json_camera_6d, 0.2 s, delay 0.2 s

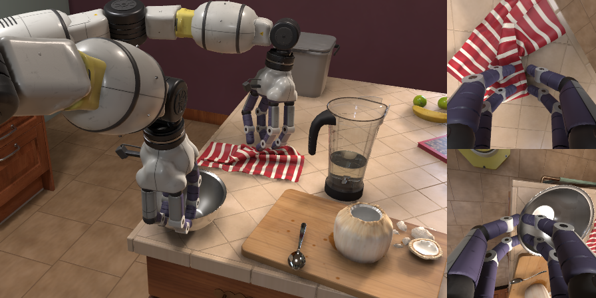R -111 158 1243, 3 76 65, 25 -63 73, 0, tips 30 -10 231, 29 13 232, -29 15 233, -29 -7 230. L 123 -27 1692, -16 90 39, -52 -42 75, 27, tips 30 24 234, 29 -28 234, -29 -25 234, -29 29 234. Camera 816, 2 -88 -48
{"right": {"position": [-0.111, 0.158, 1.243], "rotation": [-0.968, -0.140, 0.209, 0.249, -0.633, 0.733], "gripper": 0.000, "thumb": [0.030, -0.010, 0.231], "index": [0.029, 0.013, 0.232], "middle": [-0.029, 0.015, 0.233], "ring": [-0.029, -0.007, 0.230]}, "left": {"position": [0.123, -0.027, 1.692], "rotation": [-0.841, 0.080, -0.535, -0.516, -0.418, 0.748], "gripper": 0.027, "thumb": [0.030, 0.024, 0.234], "index": [0.029, -0.028, 0.234], "middle": [-0.029, -0.025, 0.234], "ring": [-0.029, 0.029, 0.234]}}

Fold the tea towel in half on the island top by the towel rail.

{"right": {"position": [-0.111, 0.159, 1.244], "rotation": [-0.968, -0.140, 0.208, 0.249, -0.633, 0.733], "gripper": 0.000, "thumb": [0.028, 0.009, 0.222], "index": [0.031, -0.022, 0.212], "middle": [-0.027, -0.024, 0.209], "ring": [-0.027, 0.019, 0.218]}, "left": {"position": [0.127, -0.023, 1.687], "rotation": [-0.841, 0.078, -0.535, -0.515, -0.415, 0.750], "gripper": 0.013, "thumb": [0.030, 0.016, 0.234], "index": [0.029, -0.022, 0.234], "middle": [-0.029, -0.018, 0.234], "ring": [-0.029, 0.021, 0.234]}}
